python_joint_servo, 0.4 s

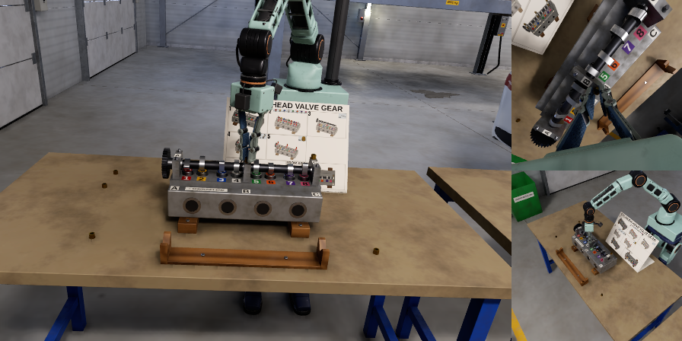R joints 26 47 6 76 -5 58 18, 585 -228 1003, 0 0 -100, 61 79 0, 12. Torso joints 446. Base. Camera 1587 -289 1387, -92 8 -39, 5 100 7
arm.servo_j([0.451, 0.820, 0.101, 1.319, -0.089, 1.004, 0.322])
arm.gripper.move(0.012)
torso.move(0.446)
base.move(0.000, 0.000, 0.000)

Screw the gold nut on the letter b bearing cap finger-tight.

arm.servo_j([0.313, 0.820, -0.125, 1.325, 0.107, 1.001, 1.150])
arm.gripper.move(0.007)
